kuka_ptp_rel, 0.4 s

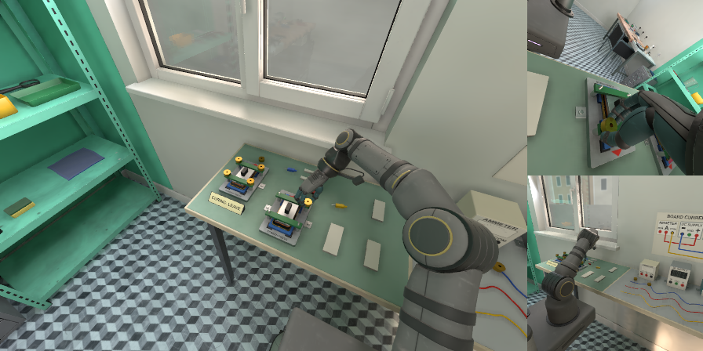R joints 1 47 40 68 8 84 -107, 440 252 60, 0 0 -100, -73 68 0, 20, tips 12 21 105, 18 55 106, 4 54 106. Torso joints 441. Base. Head 26 45. Camera 12 195 593, 63 31 -71, 44 -90 0

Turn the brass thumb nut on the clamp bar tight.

PTP_REL {A1 6.52, A2 -20.06, A3 -2.31, A4 27.56, A5 14.96, A6 -34.18, A7 26.43}
GRIP(3.5)
SET_thumb({thumb_x 0.7, thumb_y 8.7, thumb_z -3.5})
SET_index({index_x -0.3, index_y -4.7, index_z -2.3})
SET_middle({middle_x 0.0, middle_y -3.8, middle_z -2.6})
